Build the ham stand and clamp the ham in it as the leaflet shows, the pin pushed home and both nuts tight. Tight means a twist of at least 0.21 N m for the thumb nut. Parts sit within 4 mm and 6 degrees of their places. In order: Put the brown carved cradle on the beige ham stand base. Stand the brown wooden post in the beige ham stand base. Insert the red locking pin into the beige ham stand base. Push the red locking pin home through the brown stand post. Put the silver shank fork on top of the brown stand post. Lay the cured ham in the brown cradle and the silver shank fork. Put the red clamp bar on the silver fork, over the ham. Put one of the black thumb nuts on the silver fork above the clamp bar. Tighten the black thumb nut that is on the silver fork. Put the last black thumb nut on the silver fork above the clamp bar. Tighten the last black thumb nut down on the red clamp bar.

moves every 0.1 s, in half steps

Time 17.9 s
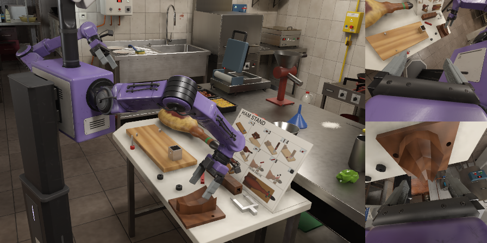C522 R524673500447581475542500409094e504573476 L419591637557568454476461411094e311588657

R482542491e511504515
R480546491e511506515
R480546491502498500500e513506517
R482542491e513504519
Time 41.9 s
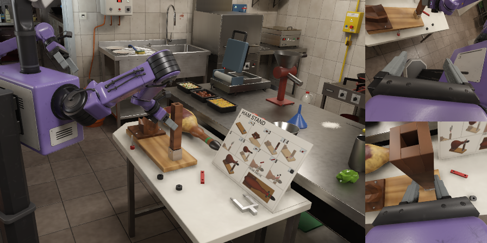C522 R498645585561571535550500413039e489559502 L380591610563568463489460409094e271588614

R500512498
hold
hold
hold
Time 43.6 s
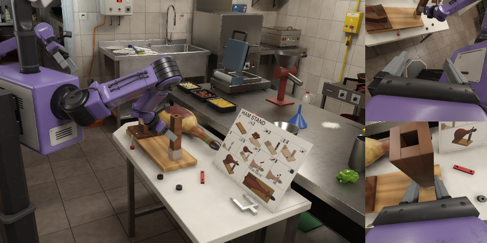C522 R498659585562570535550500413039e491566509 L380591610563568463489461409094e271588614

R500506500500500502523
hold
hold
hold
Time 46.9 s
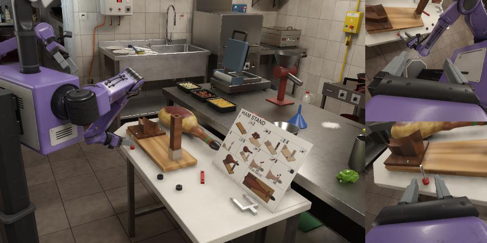C522 R441683615561543567574500433041e453588562 L380591610563568463489461409094e271588614

hold
hold
R500502500500498500500
hold
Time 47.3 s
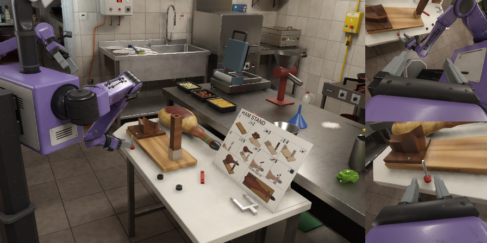C522 R441685616560542568575500433041e452592563 L380591610563568463489461409094e271588614

hold
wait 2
R508506504
R513510511
R523518521
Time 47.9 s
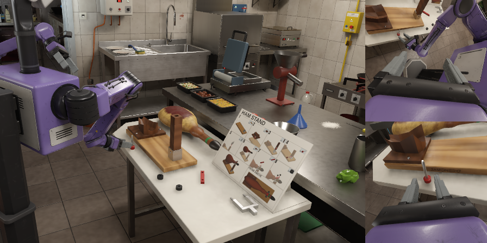C522 R441686616560542568575500434041e452593562 L380591610563568463489460409094e271588614

R527524527
R529526530e504520498
R527524529e506522496
R523520523e502516498
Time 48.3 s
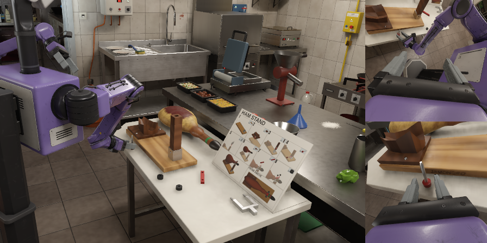C522 R446690621560542568575500434041e453596562 L380591610563568463489460409094e271588614

R517514517e506514496
R510510509
hold
hold
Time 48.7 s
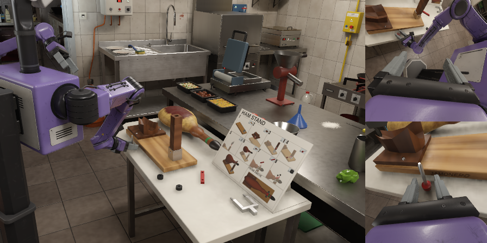C522 R448691623560542568575500434041e454598562 L380591610563568463489460409094e271588614

hold
R500500500500500500460
hold
hold
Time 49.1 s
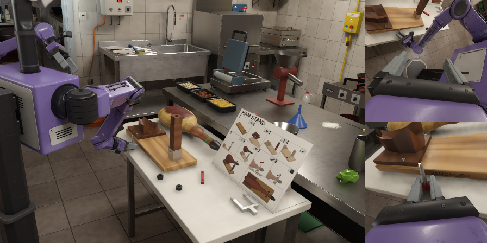C522 R448691623560542568575500434022e454598561 L380591610563568463489460409094e271588614

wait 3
R500488500
R500472500
R502450496500498506500
R503434488497496512500
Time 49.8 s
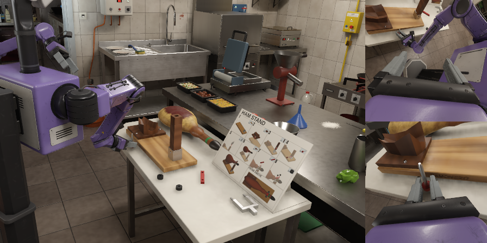C522 R448688623560543568575501434022e455595561 L380591610563568463489460409094e271588614

R505426472497490526500
R508424456494486540500
R511428440493480554500
R516434429493478560500
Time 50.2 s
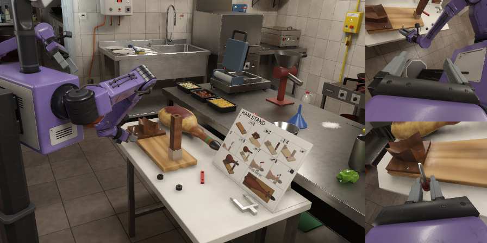C522 R449677617547554570578512438022e469582552 L380591610564568463489460409094e271588614

R518442417493476564500
R521450409495476566500e622464302
R525460403495476564500e603480283
R529470401495478564500e575494280
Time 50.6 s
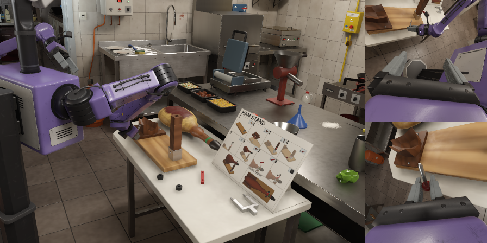C522 R453669604517568571577536447022e490575523 L380591610564568463489460409094e271588614

R531480403495478562500e547502294
R533488410495478560500
R532494418497478556500
R534500426497480552500
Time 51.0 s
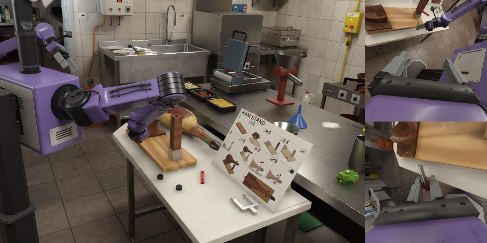C522 R458666589486571569567558454022e496574493 L380591610563568463489460409094e271588614

R536506432500482548500
R539512438498482548500
R543518444498482548500
R549524450498480548500
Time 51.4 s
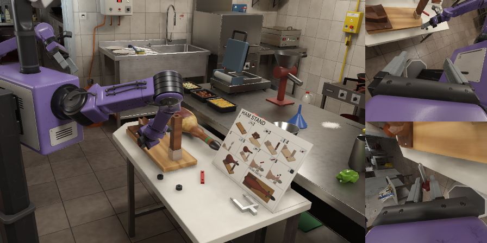C522 R463667579462564566554574460022e494571486 L380591610563568463489460409094e271588614

R552532461497478550500
R556538471497478552500
R557544489497476554500
R556548503499476552500
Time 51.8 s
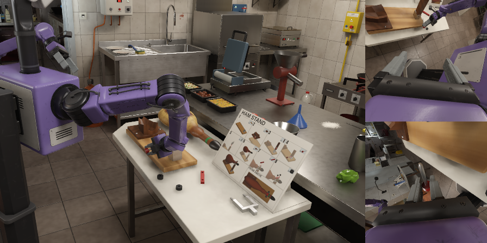C522 R472673575438551560536586464022e496577492 L380591610563568463489461409094e271588614

R545546512502478546500
R535538516502484536500
R519524513501490522500
hold
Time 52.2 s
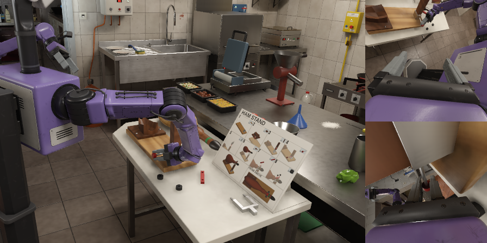C522 R478679577423536553521592467022e498592504 L380591610563568463489461409094e271588614

hold
R500500500
hold
hold
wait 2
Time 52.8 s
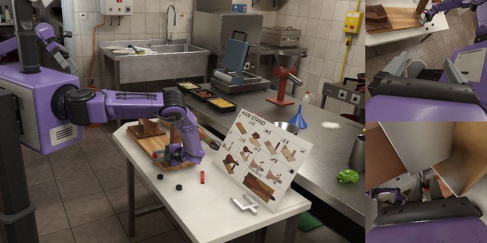C522 R479680577422534552519593467022e497593505 L380591610563568463489460409094e271588614

hold
R502498500
R504500502
R510500505
R512500505
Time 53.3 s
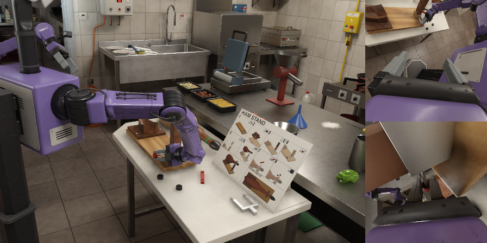C522 R480680577422534552519593467022e497593506 L380591610563568463489461409094e271588614

R514500507
R514500507
R512500507
R512500505
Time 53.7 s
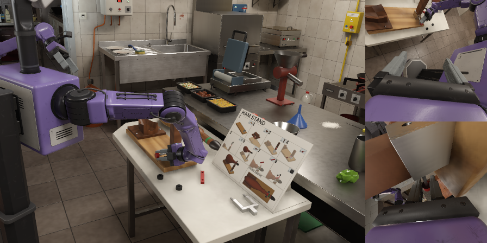C522 R481680578422534552519593467022e497594507 L380591610563568463489461409094e271588614

hold
hold
hold
hold
R504500504
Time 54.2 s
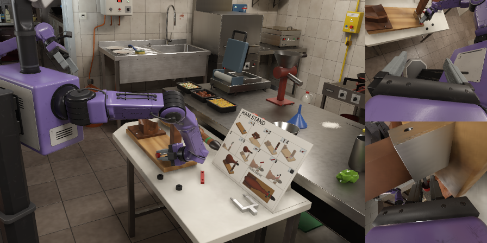C522 R482680579422534552519593467022e497594507 L380591610563568463489460409094e271588614

R510500507
R517500511
R521500513
R521500513
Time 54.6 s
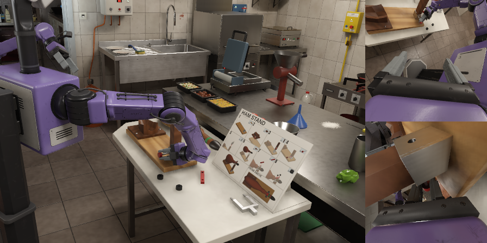C522 R485680580422534552519593467022e497596509 L380591610563568463489461409094e271588614

R517498511
hold
R506500502500500500518
hold
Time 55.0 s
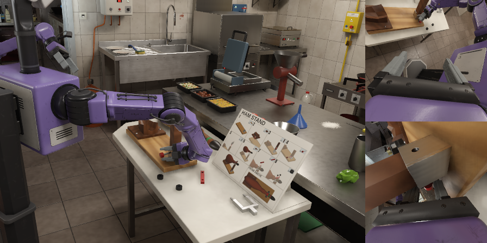C522 R487680581422534552519593467040e497597510 L380591610563568463489461409094e271588614

R500500500
hold
R500500500500502500500
R498500500502506498500
R498500500502512496500
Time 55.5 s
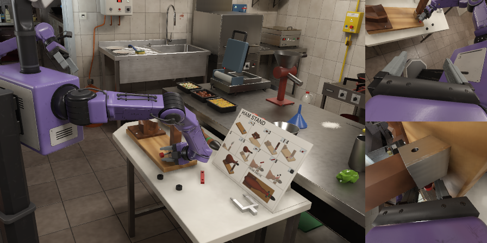C522 R487680582423534553518593467040e497597510 L380591610563568463489460409094e271588614

R494500498504522492500
R494500496507532488500
R492500496509538486500
R492500496509542484500
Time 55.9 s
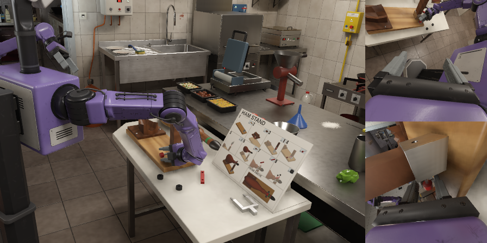C522 R486680581435536566518593468040e498593502 L380591610563568463489460409094e271588614

R490500493509542484500
R490498493509544484500
R492498494509542486500
R492498494507542486500
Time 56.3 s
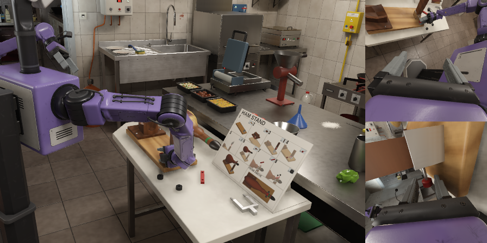C522 R484680580455537581518593468040e498591489 L380591610563568463489460409094e271588614

R494498494507534488500
R494500494505526490500
R496500496502516494500
hold
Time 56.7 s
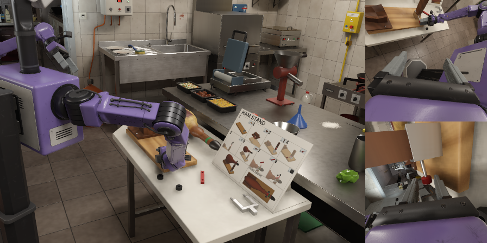C522 R484680579469537588519593467040e497594479 L380591610563568463489460409094e271588614

hold
hold
hold
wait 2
R500500500500500500497
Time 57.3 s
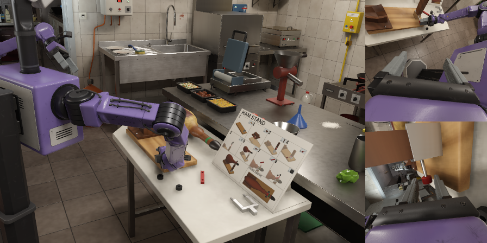C522 R484679580470537588518593467039e496594478 L380591610563568463489461409094e271588614

hold
R500500500500500500497
hold
R500500500500500500497
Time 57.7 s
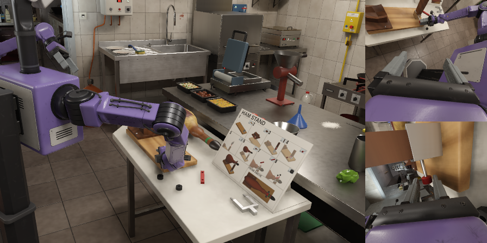C522 R484679580470537588518593467034e496594478 L380591610563568463489460409094e271588614

hold
R500500500500500500497
hold
R500500500500500500497
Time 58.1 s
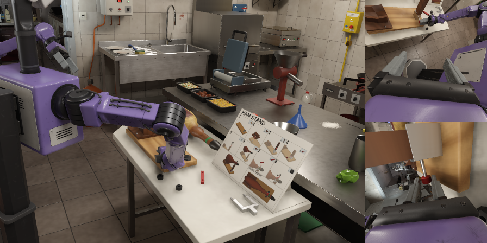C522 R484680580470537588518593467025e496594478 L380591610563568463489460409094e271588614

hold
R500500500500500500497
hold
R500500500500500500497
hold
R504500500
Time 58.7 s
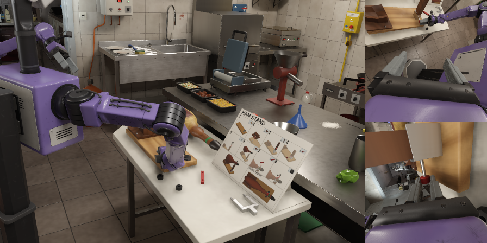C522 R484680580470537588518593467023e496594478 L380591610563568463489461409094e271588614

R508500504
R516500509
R523500513
R527500515
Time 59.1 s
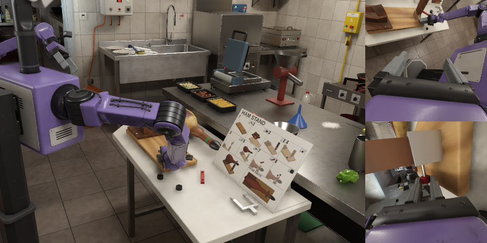C522 R486679581470537588518593467023e497594480 L380591610563568463489461409094e271588614

R529500518
R529500518
R527500517
R521500515
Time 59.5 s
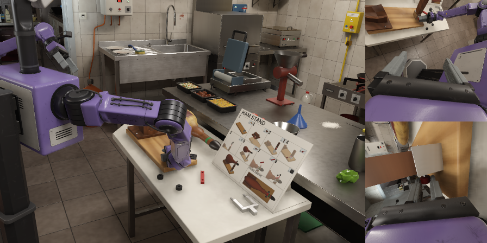C522 R490679583470537588518593467023e497594483 L380591610563568463489461409094e271588614

R515500513
R509500511
hold
hold
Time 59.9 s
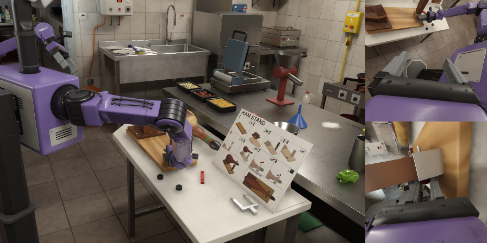C522 R492679583470537588518593467023e497593484 L380591610563568463489461409094e271588614

hold
hold
R502500506500502500517
hold
R500502504500500500500
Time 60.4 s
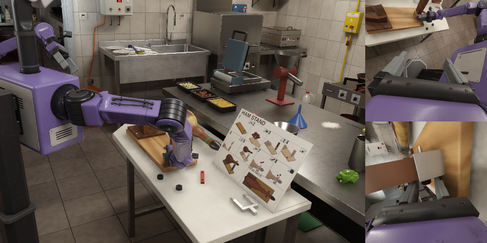C522 R492679584470537588518593467040e498593484 L380591610563568463489461409094e271588614

hold
R504498492
R507494480
R512486463
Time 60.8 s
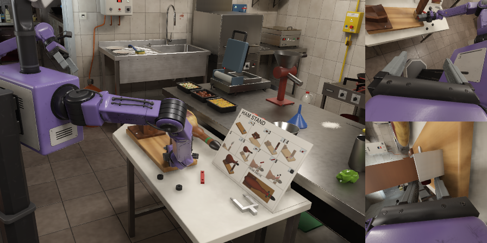C522 R492679584470537588518593467040e497593484 L380591610563568463489460409094e271588614

R517478445500502500500e485492433
R519476435498506498500
R519480433496516494500
R521492439493528490500
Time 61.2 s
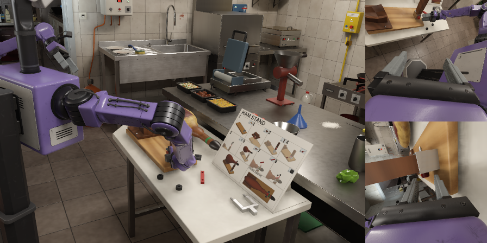C522 R495676576472538588518592466040e495592472 L380591610563568463489460409094e271588614

R519502451489540485500
R522504459487550483503
R530502459485558481500
R547492452483562481509
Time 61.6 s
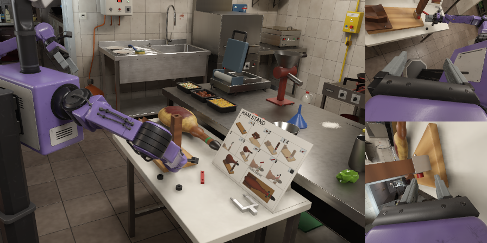C522 R499676567498546589516588455043e484602452 L380591610563568463489460409094e271588614

R561486441481564483500
R574478432477562487517
R584470424472562491500
R592464419466558498517e475476473
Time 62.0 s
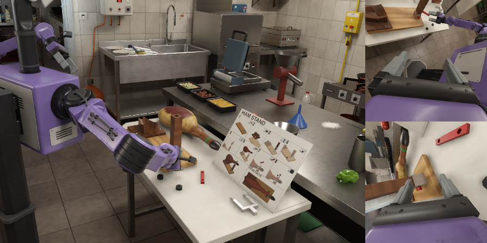C522 R509673557531554578505581442068e474605442 L380591610563568463489460409094e271588614

R594462417462554504500e491462484
R584468424455542514508e508460500
R565480435449528521500
R540492456451514525500
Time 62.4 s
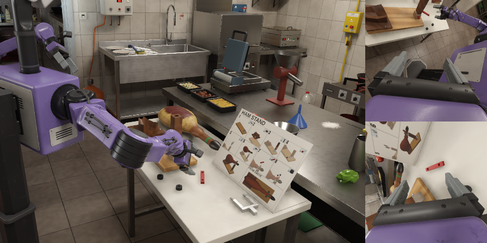C522 R523668544545571554485566426093e473599440 L380591610563568463489461409094e271588614

R517504473457504524500
R501508488469498520500
hold
hold
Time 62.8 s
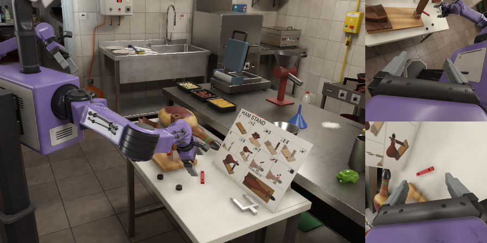C522 R525669541537585538478548415093e478597444 L380591610563568463489460409094e271588614

hold
R500500500
hold
B501500500
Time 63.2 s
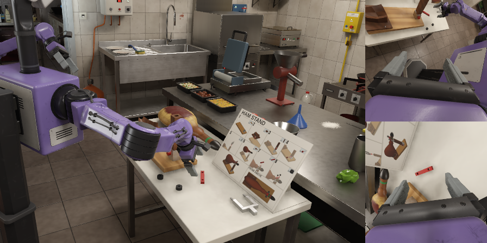C522 R525669541536585537477547415093e478597445 L380591610563568463489461409094e271588614

B508500496
B522500488
B538499478
R506506506 B550498469
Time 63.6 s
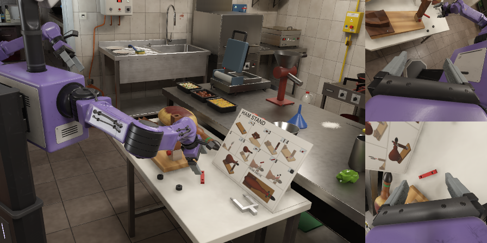C522 R531668543538585536475547416093e481597449 L389590617563568461486461409094e278588623

B558498465
R504504500 B560498466
B556498468
B548498473
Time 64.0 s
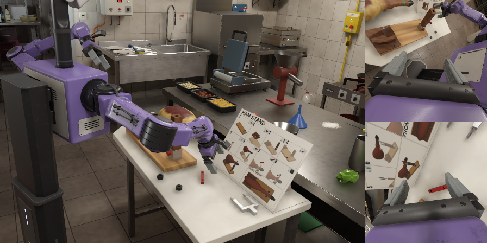C522 R549669547540586532467547418093e489597457 L414591635558568455478460411094e302588649

B535499481
R498498500 B519499490
hold
R494494496
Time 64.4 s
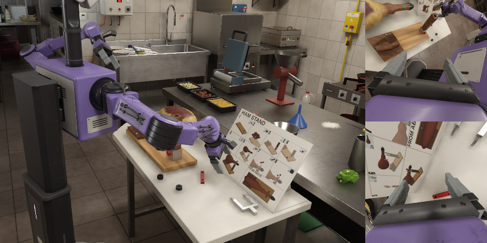C522 R554670548541586531464547419093e492597460 L422591639557568453475460412094e314588660

hold
hold
hold
R502502502
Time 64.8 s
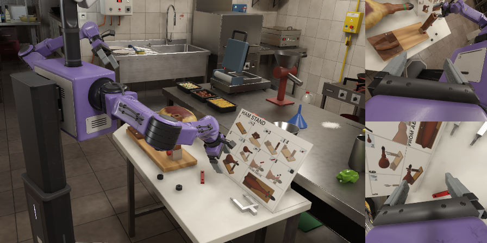C522 R553669548541585531465547419093e492597460 L421591638557568454475460411094e313588659

hold
hold
hold
hold
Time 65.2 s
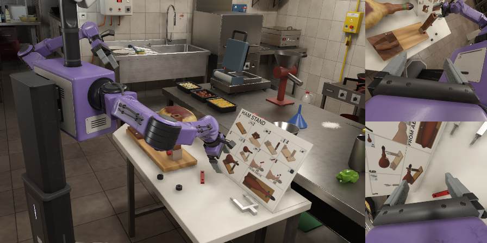C522 R553669548542585532465547419093e492597460 L420591638557568454475461411094e313588659

R502500498 B500500500
R507498488494508500500
R513494473486516499500
R526492453474528499500
